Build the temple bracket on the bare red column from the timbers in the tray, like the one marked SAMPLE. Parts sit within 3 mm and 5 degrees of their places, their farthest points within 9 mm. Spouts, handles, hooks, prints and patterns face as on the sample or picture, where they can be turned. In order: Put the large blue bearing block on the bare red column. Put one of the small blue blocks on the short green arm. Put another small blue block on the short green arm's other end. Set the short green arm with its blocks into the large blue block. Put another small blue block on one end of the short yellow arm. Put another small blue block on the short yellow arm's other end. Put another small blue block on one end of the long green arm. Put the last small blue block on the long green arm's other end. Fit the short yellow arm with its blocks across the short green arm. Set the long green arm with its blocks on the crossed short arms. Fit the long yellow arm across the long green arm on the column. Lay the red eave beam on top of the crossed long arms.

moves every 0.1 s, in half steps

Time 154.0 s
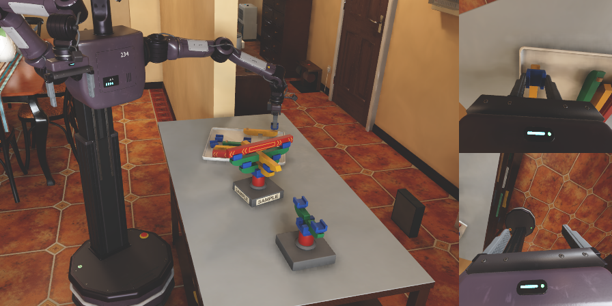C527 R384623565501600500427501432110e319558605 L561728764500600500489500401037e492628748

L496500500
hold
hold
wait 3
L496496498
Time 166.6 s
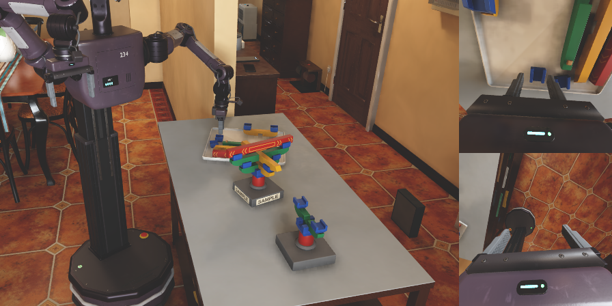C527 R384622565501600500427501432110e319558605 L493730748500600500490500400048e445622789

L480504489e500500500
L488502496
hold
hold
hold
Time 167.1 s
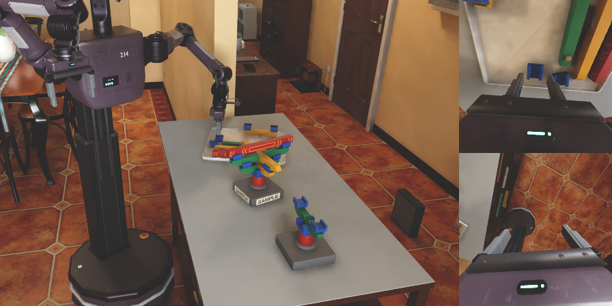C527 R384623565501600500427501432110e319558605 L491730747500600500490500400048e445622789

L498514500
L498528500
L498530500500502498500
L498526500
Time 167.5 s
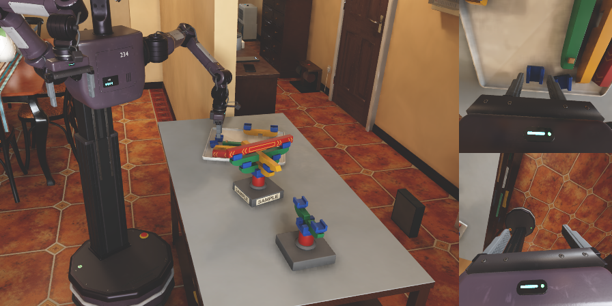C527 R384623565501600500427501432110e319558605 L492735747500600500490500401048e448622788

L498520502
L498512500498500500460
L498506500498500500460
L498502500500500500460
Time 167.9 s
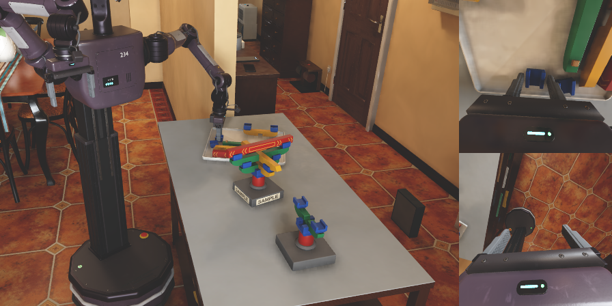C527 R384623565501600500427501432110e319558605 L492739747500600499489499401048e449623788

hold
hold
L498498500500500500462
hold
hold
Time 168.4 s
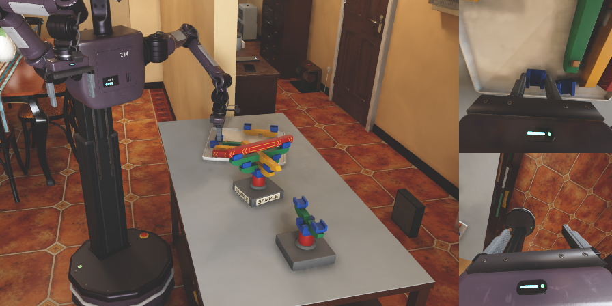C527 R384623565501600500427501432110e319558605 L492739747500600500489500401037e450623788

hold
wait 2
L498480500e488500506
L500462496e480500509
L507446482e492496504
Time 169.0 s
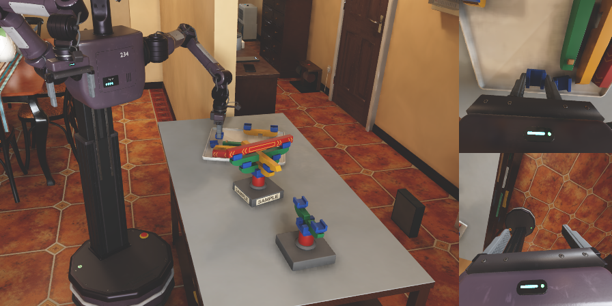C527 R384623565501600500427501432110e319558605 L492734746500600499489499401037e447623788

L513440468e508496498
L524460449e536506487
L532486437
L530500445
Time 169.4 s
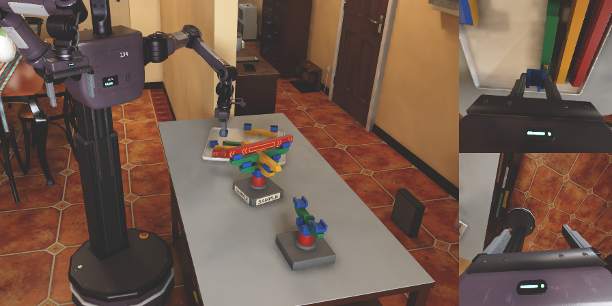C527 R384623565501600500427501432110e319558605 L498727734500600500489500401037e454623786

L519508463
L509508478
L502504488
L500502494
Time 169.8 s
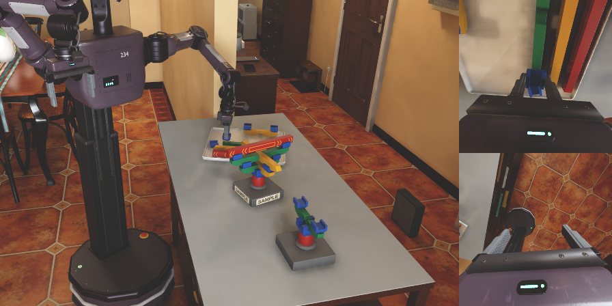C527 R384622565501600500427501432110e319558605 L501728730500600500489500401037e461624782

L500500496500500498500
hold
hold
hold
hold
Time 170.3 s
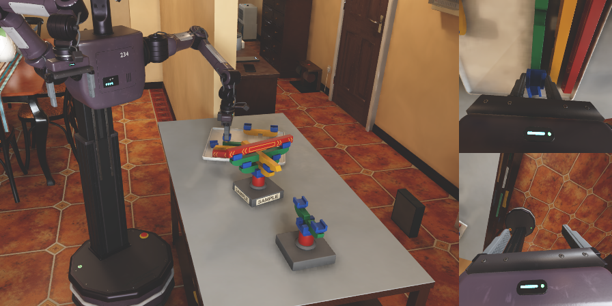C527 R384623565501600500427501432110e319558605 L501729729500600500489500401037e462623782

hold
L496500500
L496502500500500502500
L498504500
L498506502
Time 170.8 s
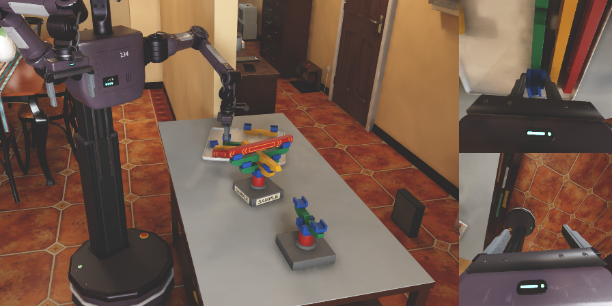C527 R384623565501600500427501432110e319558605 L501729729499600500489500401037e463623781

L498508502
L498508500
L500508500
L500510500
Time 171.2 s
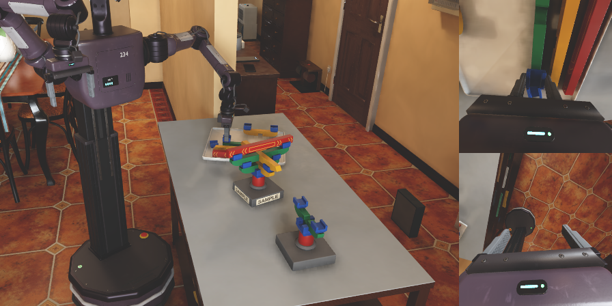C527 R384622565501600500427501432110e319558605 L501731730499600500489500401037e464623781

L502512498
L502510498
L498500500500500500500
L500498500
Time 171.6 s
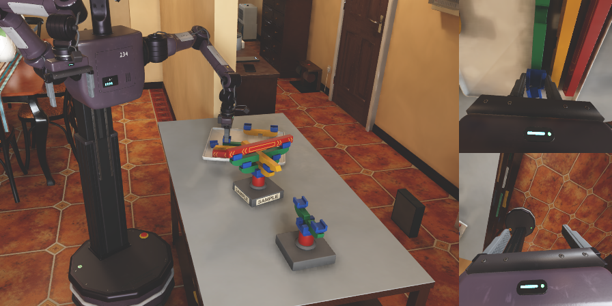C527 R384623565501600500427501432110e319558605 L501732730499600500489500401037e465623780

hold
hold
hold
hold
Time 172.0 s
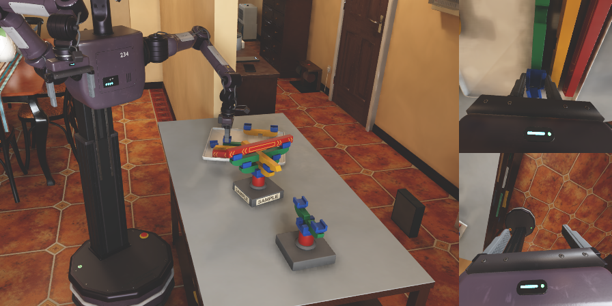C527 R384623565501600500427501432110e319558605 L501732729499600500489500401037e465623780

L498498500500500500511
hold
hold
hold
hold
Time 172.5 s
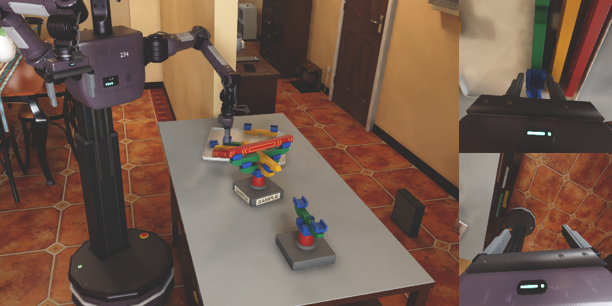C527 R384623565501600500427501432110e319558605 L501732729499600500489500401048e465623780

hold
hold
L496480500
L492462500500498500497
L484456501500494500500
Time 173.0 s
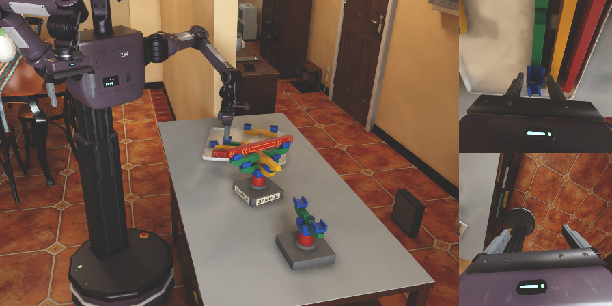C527 R384623565501600500427501432110e319558605 L501727729499600500491500400048e463623781

L474458503500490500500
L460480503500482500500
L450504504500478498500
L450522504500478498500e476504511
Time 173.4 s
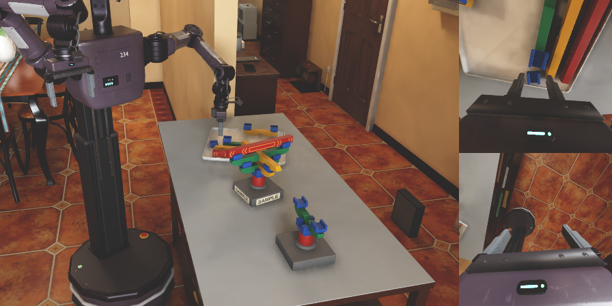C527 R384623565501600500427501432110e319558605 L492724730500600500504500400045e456622785

L456530502500480500500e488504506
L470526501500486500500e496504502
L480518501500492500500
L488510502500494500500
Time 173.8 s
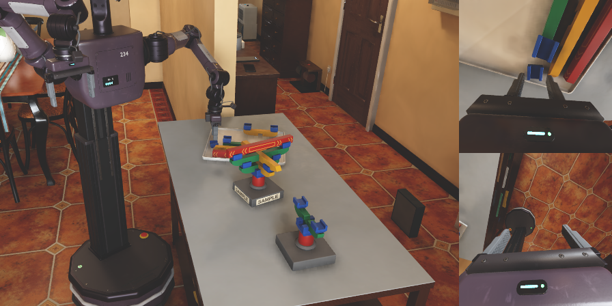C527 R384623565501600500427501432110e319558605 L486730730500600500514500401045e454623786

L492506502
hold
hold
hold
L498512502
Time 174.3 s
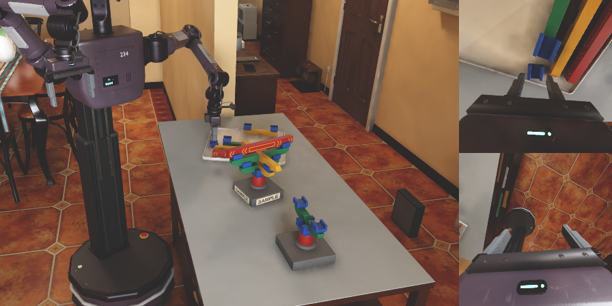C527 R384623565501600500427501432110e319558605 L486730731500600500515500401045e454623786

L498528502500500498500
L496532502
L496526500e528488489
L498520500e531484485
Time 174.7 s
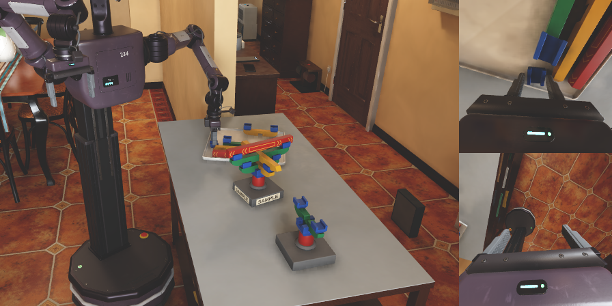C527 R384623565501600500427501432110e319558605 L486737731500600500515500401045e458622784

L498512500500500500460e520492491
L498506500500500500460e512496490
L498502500500500500460e510496492
Le508496496
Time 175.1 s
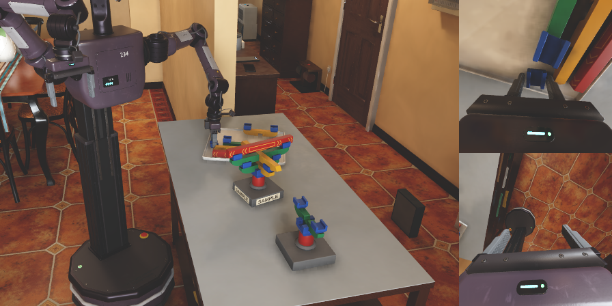C527 R384622565501600500427501432110e319558605 L486739731500600500515500401039e461621782

L498498500500500500461
hold
hold
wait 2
L496482502
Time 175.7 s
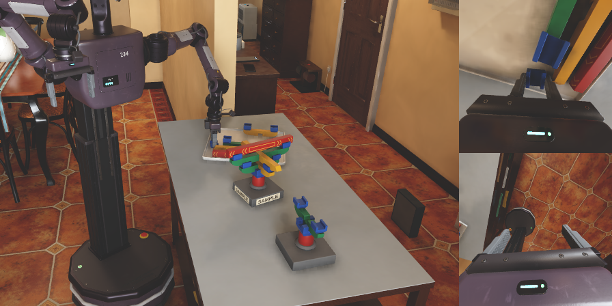C527 R384623565501600500427501432110e319558605 L486739731500600500515500401037e462620782

L498462502
L508438498500502498500
L522420497
L544422496500504500500
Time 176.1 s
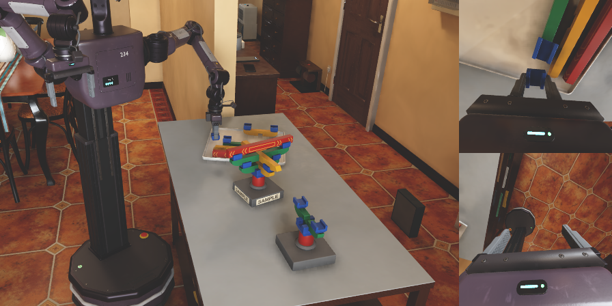C527 R384622565501600500427501432110e319558605 L488726731501600500514500401037e455618785

L568436492500508502500e518510491
L588458491500510502500
L598478489500510500500
L602494490500510498500
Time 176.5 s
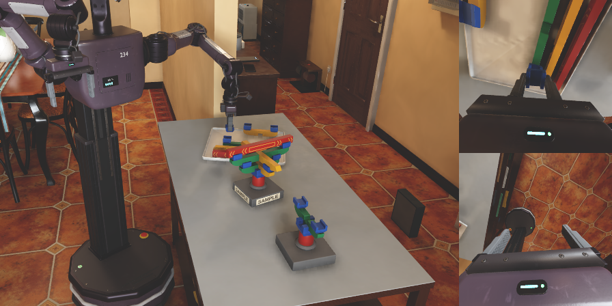C527 R384623565501600500427501432110e319558605 L507717729500600500507500400037e463620781

L600504491500510498500
L600512491500510498500
L598518489500510498500
L596524489500512498500
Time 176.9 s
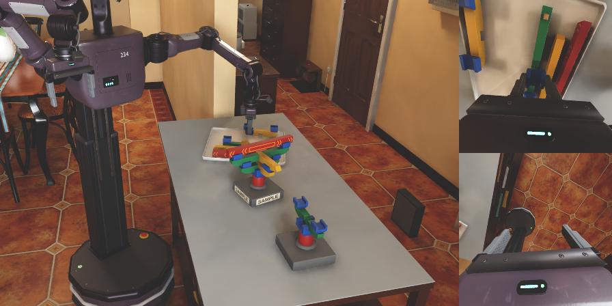C527 R384622565501600500427501432110e319558605 L530720726500600499499499400037e477621770

L594528491502510498500
L588528493502508498500
L578526493500508498500
L556518496500506498500
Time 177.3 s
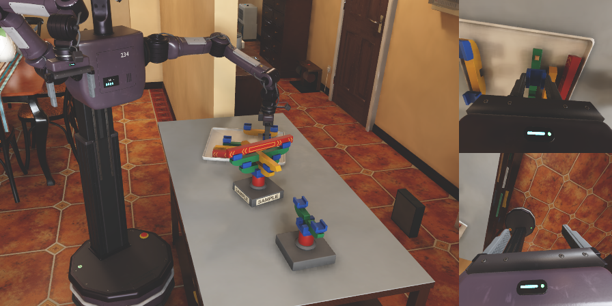C527 R384623565501600500427501432110e319558606 L550726724500600500492500400037e489625754

L536512499500504498500
L520506499e517502467
L510502500
L506500500
